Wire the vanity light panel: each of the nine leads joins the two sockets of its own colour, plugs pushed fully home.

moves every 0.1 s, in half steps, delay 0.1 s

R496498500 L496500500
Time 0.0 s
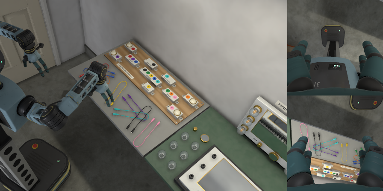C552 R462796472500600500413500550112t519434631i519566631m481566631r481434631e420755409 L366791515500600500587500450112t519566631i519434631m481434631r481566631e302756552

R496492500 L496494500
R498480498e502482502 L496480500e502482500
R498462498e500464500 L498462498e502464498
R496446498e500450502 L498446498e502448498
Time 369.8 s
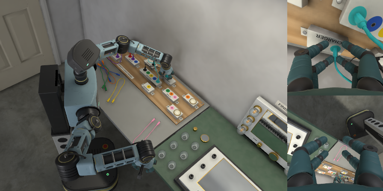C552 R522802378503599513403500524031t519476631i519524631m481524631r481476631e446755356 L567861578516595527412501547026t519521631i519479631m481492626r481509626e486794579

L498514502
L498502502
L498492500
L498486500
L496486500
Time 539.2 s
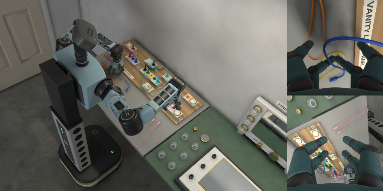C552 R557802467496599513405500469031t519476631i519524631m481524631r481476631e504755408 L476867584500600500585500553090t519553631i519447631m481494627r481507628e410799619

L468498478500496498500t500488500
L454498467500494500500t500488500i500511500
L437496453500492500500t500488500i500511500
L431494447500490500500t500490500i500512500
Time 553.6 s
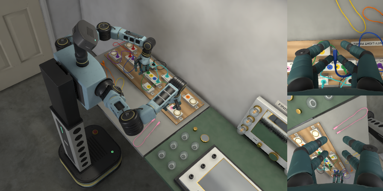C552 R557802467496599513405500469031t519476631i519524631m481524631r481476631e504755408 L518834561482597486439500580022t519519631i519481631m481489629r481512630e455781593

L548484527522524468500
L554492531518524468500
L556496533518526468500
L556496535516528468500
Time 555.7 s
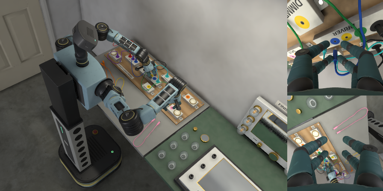C552 R557802467496599513405500469031t519476631i519524631m481524631r481476631e504756408 L541856574541591509480500598022t519519631i519481631m481489629r481512630e450787600

L490522498
L496516500
L502512500
L504508502
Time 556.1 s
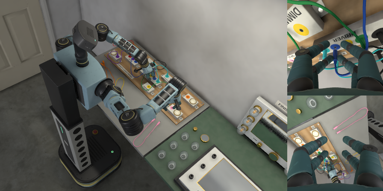C552 R557802467496599513405500469031t519476631i519524631m481524631r481476631e504756408 L539860574541591509480500598022t519519631i519481631m481489629r481512630e449790600

L504506502
L504504502
L500504500
L498506500500502502500
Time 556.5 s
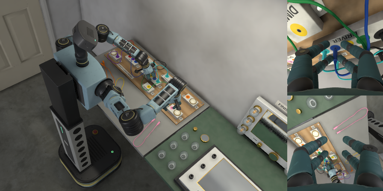C552 R557802467496599513405500469031t519476631i519524631m481524631r481476631e504756408 L541861574541591509480500598022t519519631i519481631m481489629r481512630e450790599

L498510500500502504500
L498514500498500506500
L498512500498500506500
L498510500
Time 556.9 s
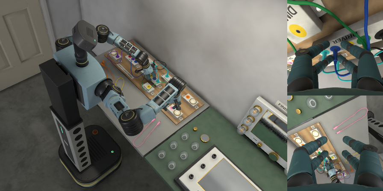C552 R557802467496599513405500469031t519476631i519524631m481524631r481476631e504756408 L541862574540591508480500598022t519519631i519481631m481489629r481512630e451791598

hold
hold
L498502500500500500500t500503500i500497500m500490502r500506500
L496498500m500485503r500513501
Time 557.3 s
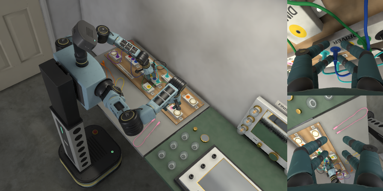C552 R557802467496599513405500469031t519476631i519524631m481524631r481476631e504756408 L541862574539592508480500598022t519519631i519481631m481490628r481512630e451791598

Lm500484503r500514501
L496496500m500491502r500511501
L492496496m500499500r500504500
L486494494r500500501
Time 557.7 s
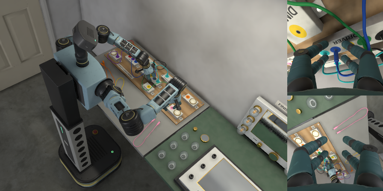C552 R557802467496599513405500469031t519476631i519524631m481524631r481476631e504756408 L541862574539592508480500598027t519521631i519478631m481475631r481524631e451791598

L486490494m500503500
L488486496498500504500m500502500r500498501
L498482502498500508500
L506482506498500510500e512488486
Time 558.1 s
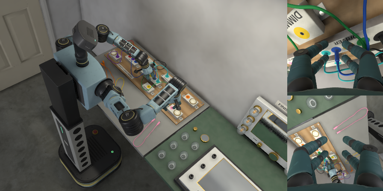C552 R557802467496599513405500469031t519476631i519524631m481524631r481476631e504756408 L539860573538592508480500598027t519522631i519478631m481478631r481523632e450790599

L512486508498500510500r500499499
L512492508498500508500
Lr500499499
hold
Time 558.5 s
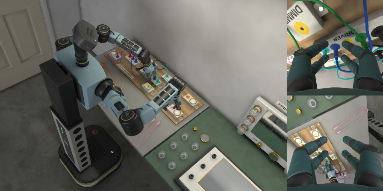C552 R557802467496599513405500469031t519476631i519524631m481524631r481476631e504756408 L541859574533594507480500598027t519522631i519478631m481478631r481522631e452789596

hold
L498498500500500500500
hold
hold
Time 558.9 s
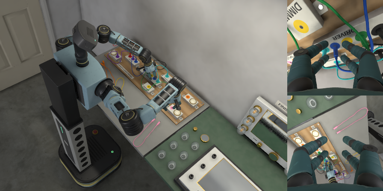C552 R557802467496599513405500469031t519476631i519524631m481524631r481476631e504756408 L541858574532594507480500598027t519522631i519478631m481478631r481521631e453789596

Lr500501500
Lr500501501
hold
hold
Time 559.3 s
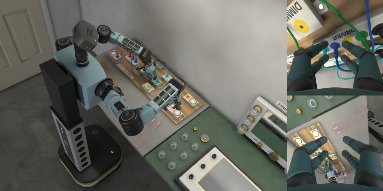C552 R557802467496599513405500469031t519476631i519524631m481524631r481476631e504756408 L541858574532595507480500598027t519522631i519478631m481478631r481522632e453789596

hold
Lm500509501r500490500
Lm500517494r500482494
Lm500518494r500482494
Lm500518492r500483492
Lm500515493r500483491
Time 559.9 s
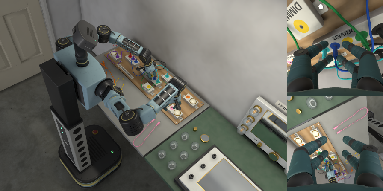C552 R557802467496599513405500469031t519476631i519524631m481524631r481476631e504756408 L541859574532595507480500598027t519522631i519478631m481491628r481509629e453789596

L496498500m500516491
hold
hold
hold
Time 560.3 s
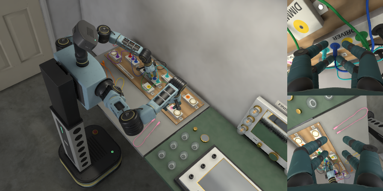C552 R557802467496599513405500469031t519476631i519524631m481524631r481476631e504756408 L541859574532595507480500598027t519522631i519478631m481491628r481509628e453789596

L496500500
L496504500
L496510500
L496516502
L498524502
L498528502
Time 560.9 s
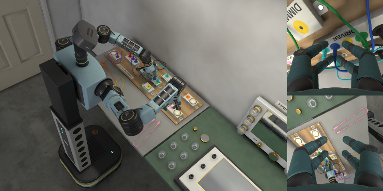C552 R557801467496599513405500469031t519476631i519524631m481524631r481476631e504756408 L541859574533594507480500598027t519522631i519478631m481491628r481509628e453790596

L498530500
L500528500
L498528500
L498528502
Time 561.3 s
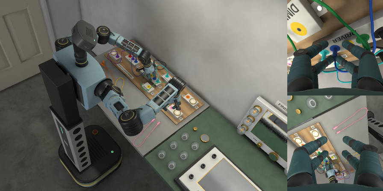C552 R556801467496599513405500469031t519476631i519524631m481524631r481476631e504756408 L541861574534594507480500598027t519522631i519478631m481491627r481508627e453791595

hold
hold
hold
L498512502
L498498500
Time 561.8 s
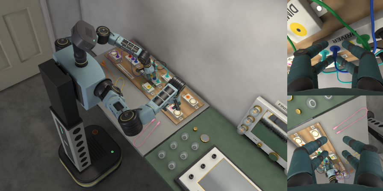C552 R556801467496599513405500469031t519476631i519524631m481524631r481476631e504756408 L541861574534594507480500598027t519522631i519478631m481491626r481508626e453791596

L498488500
L498480500
L498482500
hold
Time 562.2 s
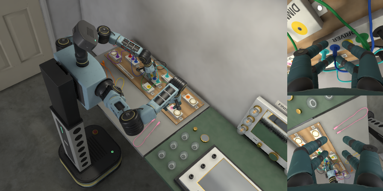C552 R557802467495599513405500469031t519476631i519524631m481524631r481476631e504756408 L541860574532594507480500598027t519522631i519478631m481491627r481509628e453790596

hold
hold
hold
Lr500483491
hold
